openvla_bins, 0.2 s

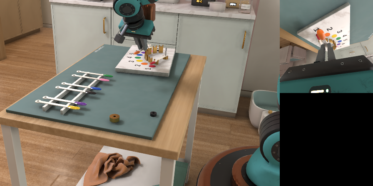R 10 -170 1098, 22 51 83, -91 -21 36, 9. Camera 1138, 4 -91 -42

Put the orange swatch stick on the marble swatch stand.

143 124 139 127 156 140 16
